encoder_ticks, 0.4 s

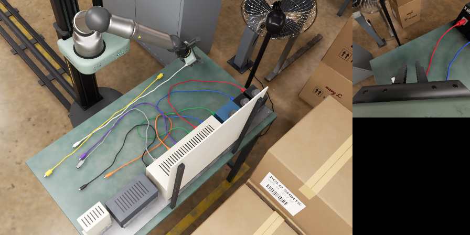R joints 23 42 63 116 -53 12 5, 506 330 1000, 27 61 -75, 91 -41 0, 21. Torso joints 541. Camera 1180 -584 2336, -33 39 -86, 68 73 7
2311,2529,2770,3371,1445,2180,2104,21,541

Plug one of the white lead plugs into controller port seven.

2445,2737,2954,3423,1419,2344,1840,21,542
